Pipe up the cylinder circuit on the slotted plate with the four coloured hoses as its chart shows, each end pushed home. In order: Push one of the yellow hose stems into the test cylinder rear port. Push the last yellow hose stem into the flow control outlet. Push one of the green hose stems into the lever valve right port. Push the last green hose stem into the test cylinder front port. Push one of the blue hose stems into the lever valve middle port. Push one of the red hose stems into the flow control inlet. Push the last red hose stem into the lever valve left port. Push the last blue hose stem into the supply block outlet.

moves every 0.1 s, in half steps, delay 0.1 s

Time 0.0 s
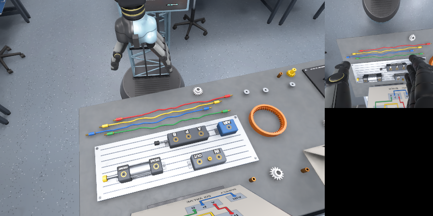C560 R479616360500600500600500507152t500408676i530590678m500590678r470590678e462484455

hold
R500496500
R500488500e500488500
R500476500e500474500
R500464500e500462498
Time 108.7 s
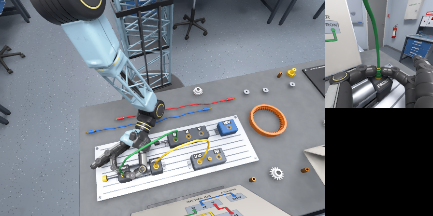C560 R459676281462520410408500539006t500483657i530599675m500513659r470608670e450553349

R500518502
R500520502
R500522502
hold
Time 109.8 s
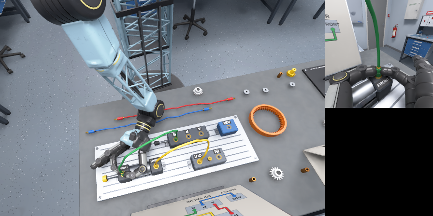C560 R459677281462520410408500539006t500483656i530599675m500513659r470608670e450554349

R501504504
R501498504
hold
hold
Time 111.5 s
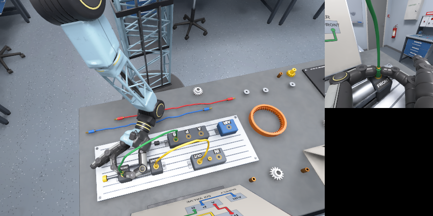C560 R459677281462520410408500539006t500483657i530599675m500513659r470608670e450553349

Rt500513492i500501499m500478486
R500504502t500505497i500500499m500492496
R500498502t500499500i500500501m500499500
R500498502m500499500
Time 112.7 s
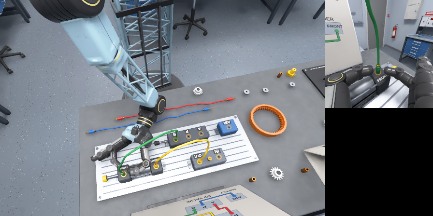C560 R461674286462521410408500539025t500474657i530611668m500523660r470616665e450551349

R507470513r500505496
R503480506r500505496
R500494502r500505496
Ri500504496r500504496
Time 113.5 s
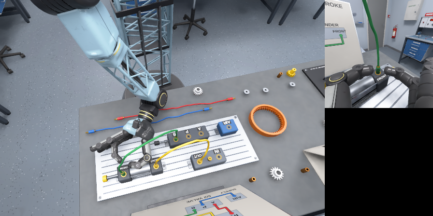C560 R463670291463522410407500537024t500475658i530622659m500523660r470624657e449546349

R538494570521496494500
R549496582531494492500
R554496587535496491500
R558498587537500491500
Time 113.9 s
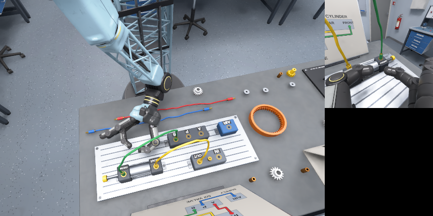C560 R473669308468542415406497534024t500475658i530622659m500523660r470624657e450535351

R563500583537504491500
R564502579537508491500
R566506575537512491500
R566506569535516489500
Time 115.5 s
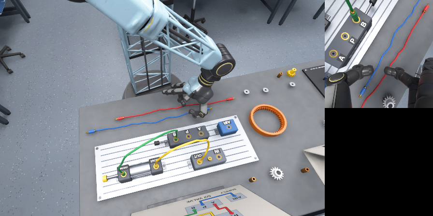C560 R525680353472595491436488576024t500475658i530622659m500523660r470624657e459536348

R549514521515532483500
R551514521513532483500
R551516523513532481500e474548501
R551514521511532482500e476550503
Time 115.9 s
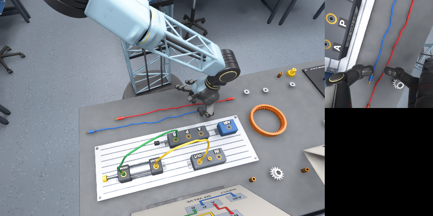C560 R536683358483598506453486587024t500475658i530622659m500523660r470624657e456544348

R547516519507528484500e484546499
R544514518506520489500
R529506511503510493500
R509502504501504496500
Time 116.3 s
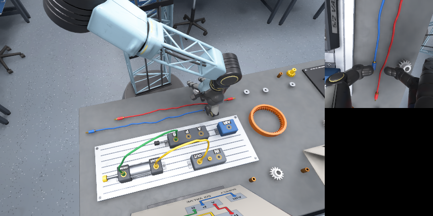C560 R547686362494599514469485594024t500475658i530622659m500523660r470624657e454554348

hold
hold
hold
R500502500
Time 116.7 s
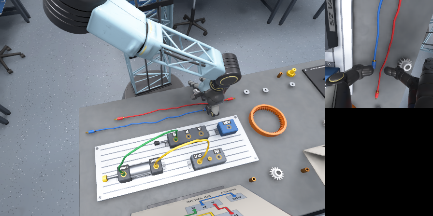C560 R547686362495599514469485594024t500475658i530622659m500523660r470624657e453554348

R498504498500502500500
R497508496500504500500
R499510494500506500500
R497512496500506500500
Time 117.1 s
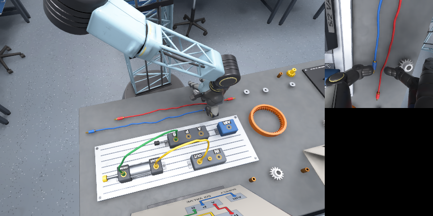C560 R546687361496599514472485595024t500475658i530622659m500523660r470624657e453555348

R497510496500506500500
R497510496500506500500
R497510494500506500500
R495510495500506500500
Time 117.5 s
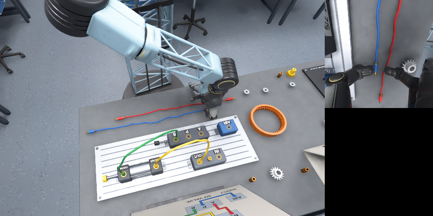C560 R546689361496599515475485596024t500475658i530622659m500523660r470624657e453556348

R497510496500506500500
R500510498
R500510500
R500510502
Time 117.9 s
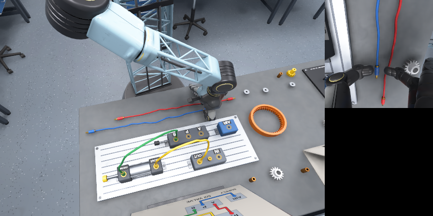C560 R545691360497599515479485597024t500475658i530622659m500523660r470624657e452558348

R502510502
R506510501
R507510503
R507510503
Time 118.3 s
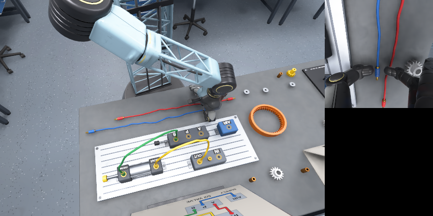C560 R546694360497599515479485597024t500475658i530622659m500523660r470624657e453560348

R504510501
R500500500
hold
hold
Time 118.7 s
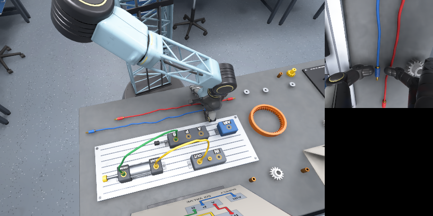C560 R547694361497599515479485597024t500476658i530622659m500523660r470624657e454560348

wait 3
Ri500503497
Rt500503500m500496500
Rt500505500m500495500
Ri500503497m500495500
Rt500504500m500495500
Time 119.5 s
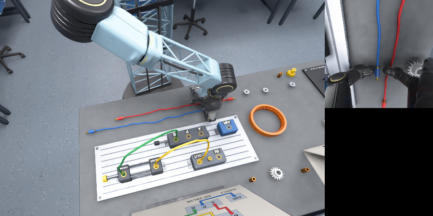C560 R547695361497599515479485597016t500479658i530621660m500519660r470624657e454560348

Rt500503500m500495500
Rt500503500m500495500
Rt500503500m500495500
Rt500504500m500495500
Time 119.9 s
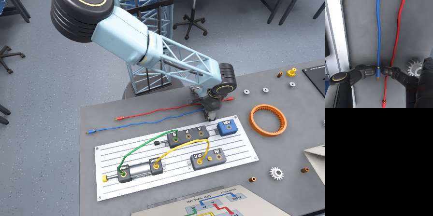C560 R547694361497599515479485597009t500482658i530621661m500514660r470624657e454560348

Rt500500499m500499499
Rt500502498i500502498m500497497r500497502
Rt500503497i500498501m500493496r500493506
Rt500504497i500494505m500493496r500492506
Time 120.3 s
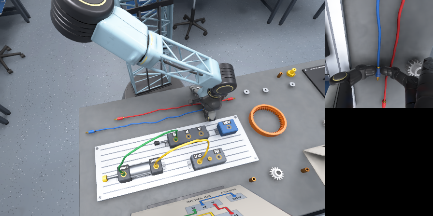C560 R547694361497599515479485597006t500483657i530619662m500512659r470621659e454560348

Rt500505498i500493505m500492497r500492506
Ri500495504r500492506
Ri500496503r500492505
Ri500494504r500492505
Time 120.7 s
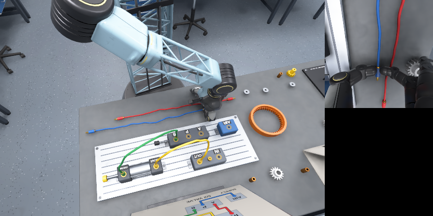C560 R547694361497599515479485597005t500483658i530612668m500511660r470613666e454560348

Ri500497502m500492496r500492505
R500496500r500492505
R500490500i500498501r500492505
R500482500r500492504
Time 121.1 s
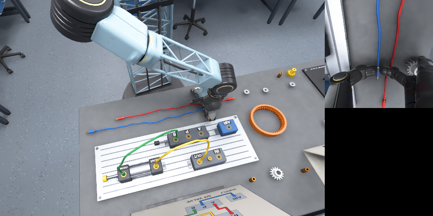C560 R547694361497599515479485596005t500483658i530608670m500511660r470604671e454560348

R500476500i500498501r500492504
R500474500i500497502
R500472500
R500480500
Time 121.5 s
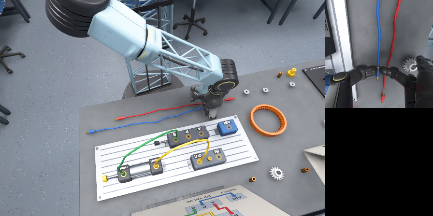C560 R547688360497599515479485597005t500483658i530604672m500511660r470595676e453555348

R500492500
Ri500501499
hold
hold
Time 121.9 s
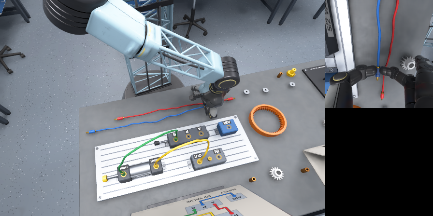C560 R547687360497599515479485597005t500483658i530603673m500511660r470595676e453555348

R500498500t500510494i500500499m500484490r500504498
R500496500t500517490i500499500m500475483r500505498
R500492500t500519488i500497501m500472479r500502499
R500490500t500520488i500494503m500471479r500499501
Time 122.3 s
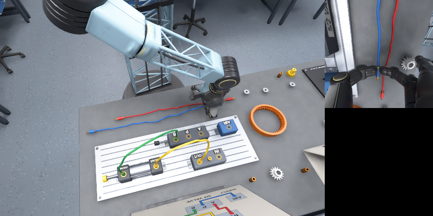C560 R547687360497599515479485597004t500483658i530603672m500511660r470599675e453554348

R500490500t500520487i500493503m500470478r500497501
R500488500i500494503r500497501
R500484500498500502500
R500482500
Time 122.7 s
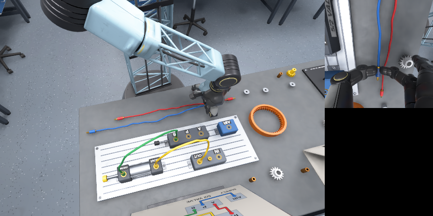C560 R546684360496599514479485597004t500484658i530596676m500511661r470595676e453552348

R502482500e494492501
R502482500
R504464497498498509500
R507438493492496522500
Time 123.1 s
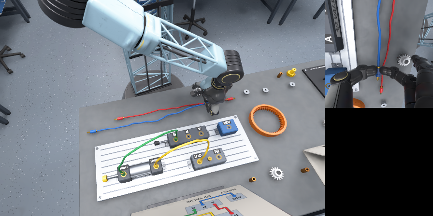C560 R547680360495599514479485597004t500484658i530595676m500511661r470595676e452550348

R510422490490494531500
R510424488488494535500e595432494
R508432480487496537500
R507436474487496537500
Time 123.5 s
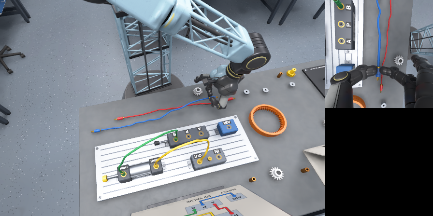C560 R548665358474596506478488597004t500484658i530595676m500511661r470595676e467536347

R506440466489496539500
R500446457487496539500
R490456451487496537500
R482464449487496537500e569488507
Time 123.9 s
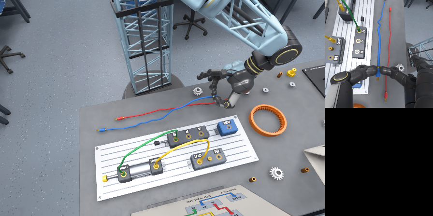C560 R547652349450586496478491597004t500484658i530595676m500511661r470595676e487526348

R471476447487496537500
R463492446485498538500
R459506449485498538500
R456520453485496538500
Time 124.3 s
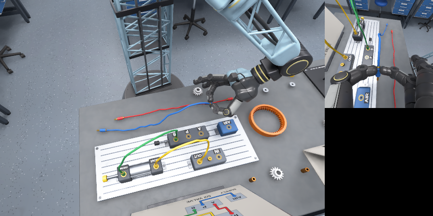C560 R540648338429570488478494597004t500484658i530595676m500511661r470595676e499525349

R455532458487496537500e573538506
R455538460487498537500e592534515
R458544463485498538500e606538522
R461548465485496538500e596554522
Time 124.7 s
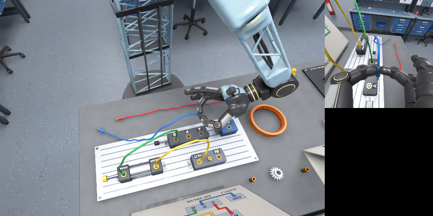C560 R529656328412544481478497597004t500484658i530595676m500511661r470595676e520534352

R461552469488498531500e581562521
R462550471490498520500e556560514
R473536479494498511500t500519487i500499500m500469476e526538507
R486518491
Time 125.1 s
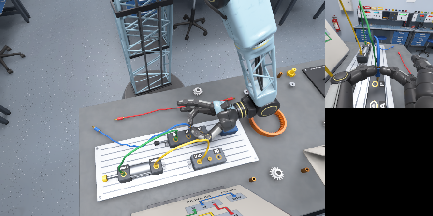C560 R522665322406528478477500597004t500484658i530595676m500511661r470595676e531544354

hold
hold
hold
hold
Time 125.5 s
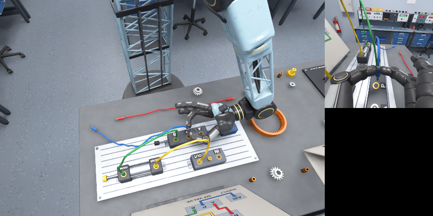C560 R521666322406527478477500597004t500484658i530594676m500511661r470595676e532546355

R500502500
R502506500
R502510500
R502512500
R502512500
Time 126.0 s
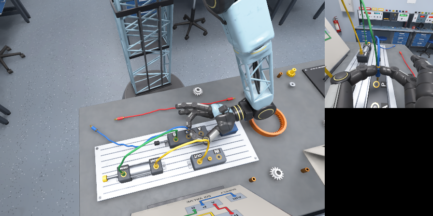C560 R522668321406527478477500597004t500484658i530594676m500511661r470595676e532548355

R502512500
R502510500
R502510498
R502510500
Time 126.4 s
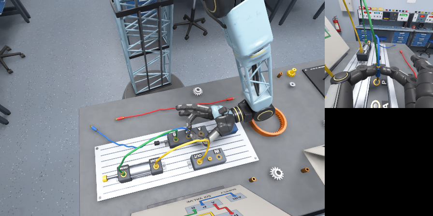C560 R522670321406527478477500597004t500484658i530594676m500511661r470595676e533550355

R502512500
R502512500
R498510498
R496508499
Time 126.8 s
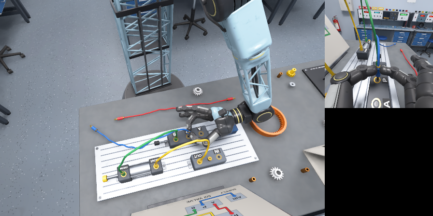C560 R522673321406527478477500597004t500484658i530594676m500511661r470595676e534553355

R496506499
R496506499
R496508499
R496508499
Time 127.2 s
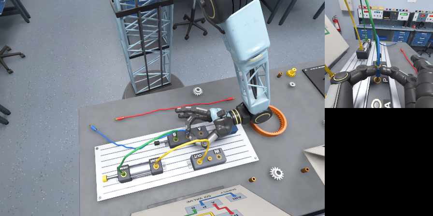C560 R521674321406527478477500597004t500484658i530594676m500511661r470595676e533554355

R498508498
R498508500
R500500500
hold
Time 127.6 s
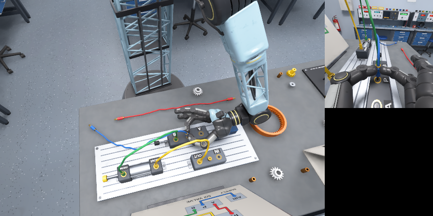C560 R521675320406527478477500597004t500484658i530594676m500511661r470595676e533555355

hold
hold
hold
hold
hold
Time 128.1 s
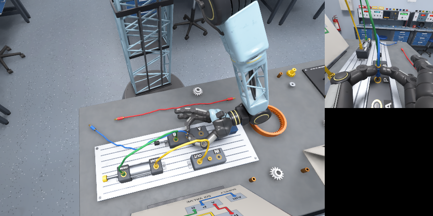C560 R521675320406527478477500597004t500484658i530594676m500511661r470595676e533555355

hold
R500502502
R500508502
R502510502
R509510502
R513508504
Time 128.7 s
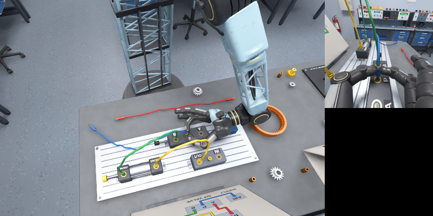C560 R521675321406527478477500597004t500484658i530594676m500511661r470595676e533555355

R515506505
R515506505
hold
hold
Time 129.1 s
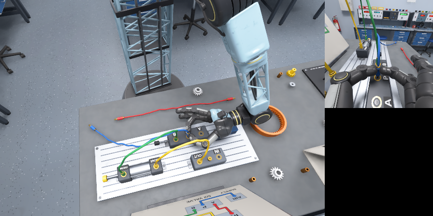C560 R522676321406527478477500597004t500484659i530594676m500511661r470595676e534556355

hold
hold
hold
R506504501
R506510501
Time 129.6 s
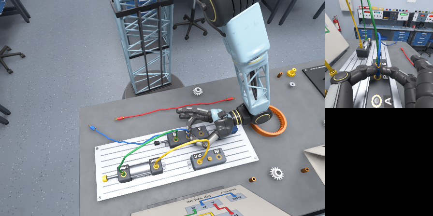C560 R523676321406527478477500597004t500484659i530594676m500511661r470595676e535556356

R506514501
R506512501
R507512503
R507514503
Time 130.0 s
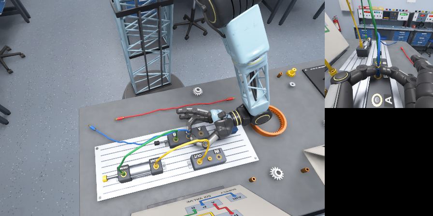C560 R523677321406527478477500597004t500484658i530594676m500511661r470595676e535558356

R507516503
hold
R507516503
hold
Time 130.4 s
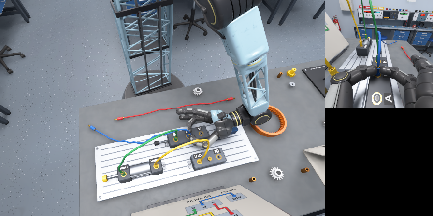C560 R523678321406527478477500597004t500484659i530594676m500511661r470595676e535559356

R507512503
R507516503
hold
R507518503
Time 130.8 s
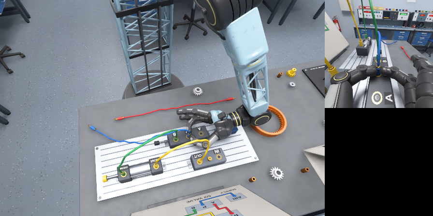C560 R523679321406526478477501597004t500484659i530594676m500511661r470595676e536560356

hold
hold
R505518503
hold
hold
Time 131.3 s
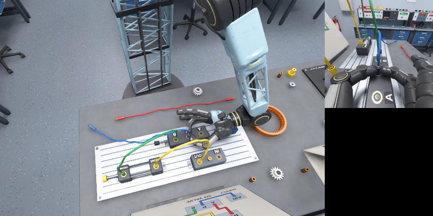C560 R523679321406527477477501597004t500484659i530594676m500511661r470595676e536560356

hold
R502502500
hold
R500500500
